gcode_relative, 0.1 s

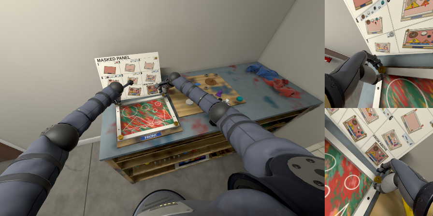R 731 -214 918, 0 0 -100, 98 20 0, 22, tips 15 27 124, 23 63 125, 6 66 125, -10 40 66, -21 39 60. L 731 104 920, 0 -1 -100, -86 -52 1, 20, tips 15 -30 125, 24 -68 126, 6 -63 126, -10 -40 66, -21 -39 60. Base. Head -17 49. Camera 125 -25 1499, 63 -19 -75, -29 -96 0

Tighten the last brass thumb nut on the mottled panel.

T1 G91 G1 X0.2 Y0.1 Z0.4 A0.1 B0.0 C0.4 S0.0
T1 M100 (thumb) 1.0 11.8 -4.1
T1 M100 (index) -1.0 -5.5 -1.8
T1 M100 (middle) -0.2 -5.7 -1.9
T1 M100 (ring) 0.1 0.0 -2.4
T1 M100 (little) 0.2 -0.1 -2.3
T2 G91 G1 X0.0 Y0.0 Z0.0 A-0.1 B0.0 C0.3 S1.7
T2 M100 (thumb) 1.1 -7.8 -2.9
T2 M100 (index) -0.6 4.1 -0.7
T2 M100 (middle) 0.1 3.7 -1.6
T2 M100 (ring) 0.0 0.0 -1.4
T2 M100 (little) 0.5 0.0 -1.1
